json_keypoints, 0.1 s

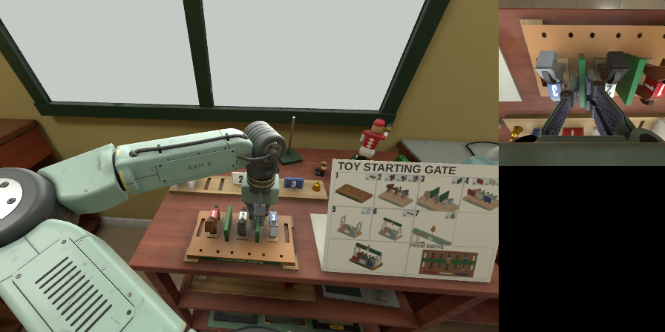R 579 8 76, 1 1 -100, 0 100 1, 9. Base. Camera 240 6 530, 78 6 -62, 8 -100 0
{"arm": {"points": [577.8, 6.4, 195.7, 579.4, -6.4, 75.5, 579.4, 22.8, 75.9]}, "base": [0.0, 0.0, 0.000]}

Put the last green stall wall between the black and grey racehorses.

{"arm": {"points": [578.4, 6.5, 182.0, 579.4, -2.0, 61.9, 579.4, 18.4, 62.2]}, "base": [0.2, -0.1, 0.000]}
